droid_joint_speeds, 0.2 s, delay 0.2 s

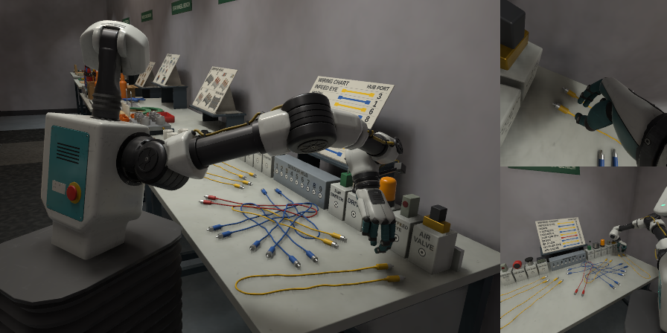R joints -16 116 76 -88 92 -51, 366 -598 72, 0 1 -100, -73 -68 0, 19, tips 15 30 124, 23 63 125, 6 64 125, -10 40 66, -21 39 59. Torso joints 193. Base. Camera -526 -777 522, 81 51 -29, 54 -84 3

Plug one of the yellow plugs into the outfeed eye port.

[-0.47, 0.10, -0.16, 0.22, -0.37, 0.02, 0.76, 0.000, 0.000, 0.000, 0.000, 0.000, 0.000, 0.000, 0.000, 0.000, 0.000, 0.005, 0.000, 0.000, 0.000, 0.000, 0.000, 0.000, 0.000, 0.00]
